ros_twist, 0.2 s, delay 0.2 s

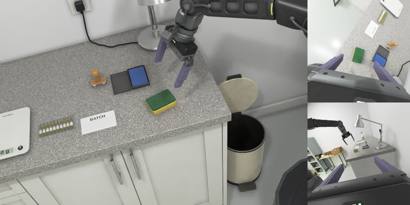R 347 -293 1093, 60 78 -19, 78 -62 -7, 110. L 654 264 1089, 33 21 -92, 87 -46 20, 110. Camera 142 944 1876, 45 -51 -73, -84 -53 -15

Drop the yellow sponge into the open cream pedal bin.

right_twist: {linear: {x: 0.000, y: 0.000, z: 0.000}, angular: {x: 0.00, y: 0.00, z: 0.00}}
right_gripper: {position: 0.110}
left_twist: {linear: {x: 0.032, y: -0.028, z: -0.100}, angular: {x: 0.13, y: 0.13, z: -0.11}}
left_gripper: {position: 0.110}
